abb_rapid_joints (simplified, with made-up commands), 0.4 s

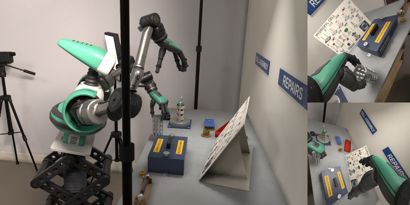R joints 127 51 -48 90 -85 115 -159, 435 -244 423, 0 -1 -100, 91 42 0, 96, tips 15 -12 123, 21 106 124, 4 106 125, -13 107 122, -28 104 102. L joints 133 45 -103 128 88 -56 43, 420 7 128, -1 0 -100, -71 70 1, 50, tips 15 -13 124, 24 -77 125, 6 -78 125, -9 -40 62, -21 -40 56. Torso joints 173. Base. Camera 253 -1455 629, 9 96 -28, 100 -9 1
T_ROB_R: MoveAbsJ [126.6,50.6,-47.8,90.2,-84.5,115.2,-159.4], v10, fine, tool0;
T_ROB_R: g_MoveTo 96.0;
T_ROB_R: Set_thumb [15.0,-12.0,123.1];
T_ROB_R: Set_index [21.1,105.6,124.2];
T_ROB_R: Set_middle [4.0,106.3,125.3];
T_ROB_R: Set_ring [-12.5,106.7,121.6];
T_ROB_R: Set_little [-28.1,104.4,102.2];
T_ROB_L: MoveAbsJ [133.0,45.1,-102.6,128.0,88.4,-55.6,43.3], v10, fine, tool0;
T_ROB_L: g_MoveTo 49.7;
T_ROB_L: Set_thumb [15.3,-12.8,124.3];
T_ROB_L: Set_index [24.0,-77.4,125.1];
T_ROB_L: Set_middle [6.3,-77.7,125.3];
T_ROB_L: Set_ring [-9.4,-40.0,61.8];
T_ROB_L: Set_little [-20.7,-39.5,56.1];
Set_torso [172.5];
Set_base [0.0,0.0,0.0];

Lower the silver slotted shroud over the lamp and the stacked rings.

T_ROB_R: MoveAbsJ [126.8,50.5,-47.8,90.1,-84.5,115.3,-159.4], v10, fine, tool0;
T_ROB_L: MoveAbsJ [136.8,48.9,-97.0,120.6,101.3,-62.4,30.6], v200, fine, tool0;
T_ROB_L: g_MoveTo 34.9;
T_ROB_L: Set_thumb [15.9,-22.1,123.5];
T_ROB_L: Set_index [23.6,-72.6,124.5];
T_ROB_L: Set_middle [6.3,-71.8,124.1];
T_ROB_L: Set_ring [-9.4,-40.0,58.8];
T_ROB_L: Set_little [-20.8,-39.8,53.3];
Set_base [-0.1,0.0,0.0];
